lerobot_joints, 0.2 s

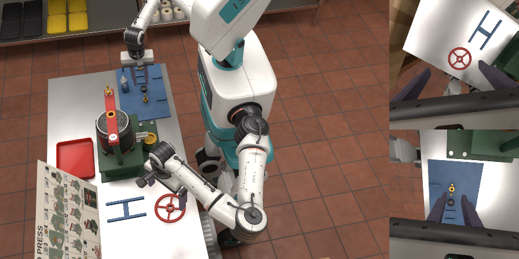R joints 105 68 -107 128 93 -84 -26, 353 -277 144, 0 0 -100, 100 -10 0, 38. L joints 104 74 -93 128 100 -96 -87, 340 300 205, 0 0 -100, 62 -79 0, 128. Torso joints 388. Base. Camera 388 879 1409, -13 -56 -82, -98 22 1
{"right_j1.pos": 105.1, "right_j2.pos": 67.9, "right_j3.pos": -107.3, "right_j4.pos": 127.5, "right_j5.pos": 92.6, "right_j6.pos": -84.1, "right_j7.pos": -25.9, "right_grip.pos": 30, "left_j1.pos": 103.8, "left_j2.pos": 73.7, "left_j3.pos": -92.5, "left_j4.pos": 128.3, "left_j5.pos": 99.8, "left_j6.pos": -96.1, "left_j7.pos": -87.0, "left_grip.pos": 100, "t1.pos": 388.0, "forward.pos": 0.0, "left.pos": 0.0, "turn_left.pos": 0.0}

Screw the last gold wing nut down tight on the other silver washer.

{"right_j1.pos": 98.9, "right_j2.pos": 69.2, "right_j3.pos": -110.3, "right_j4.pos": 127.9, "right_j5.pos": 85.1, "right_j6.pos": -78.7, "right_j7.pos": -27.4, "right_grip.pos": 30, "left_j1.pos": 103.8, "left_j2.pos": 73.7, "left_j3.pos": -92.6, "left_j4.pos": 128.3, "left_j5.pos": 99.8, "left_j6.pos": -96.1, "left_j7.pos": -87.0, "left_grip.pos": 100, "t1.pos": 387.8, "forward.pos": 0.0, "left.pos": 0.0, "turn_left.pos": 0.0}
